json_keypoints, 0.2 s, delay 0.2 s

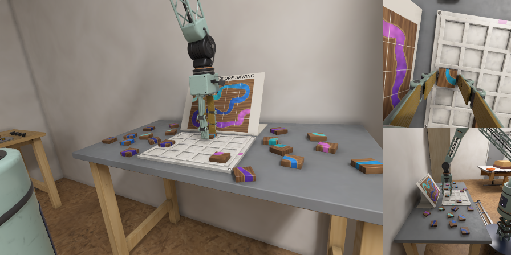R 751 -113 866, 0 0 -100, -100 -1 0, 66. Base. Camera 20 -489 1102, 82 52 -25, 51 -86 -11
{"arm": {"points": [750.9, -113.5, 986.0, 793.6, -112.8, 866.0, 707.8, -113.5, 866.1]}, "base": [0.0, 0.0, 0.000]}

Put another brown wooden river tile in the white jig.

{"arm": {"points": [750.3, -111.3, 1006.1, 793.3, -110.6, 886.2, 707.5, -111.4, 886.1]}}
